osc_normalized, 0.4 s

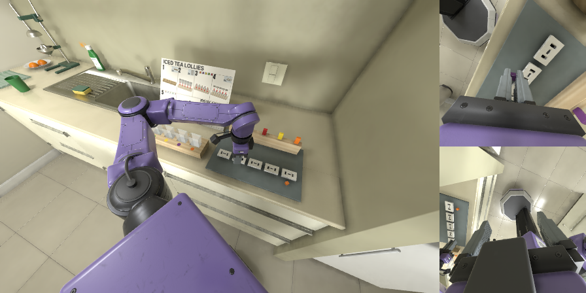R 328 -233 319, 0 0 -100, -57 -82 0, 94. L 387 252 82, 0 0 -100, 70 72 0, 11. Head 46 50. Camera 104 55 563, 44 47 -77, 72 -69 0

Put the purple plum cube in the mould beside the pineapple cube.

[0.000, 0.000, 0.000, 0.000, 0.000, 0.000, -1.00, -0.024, 0.076, 0.025, -0.001, 0.000, -0.028, 0.80, 0.000, 0.000]
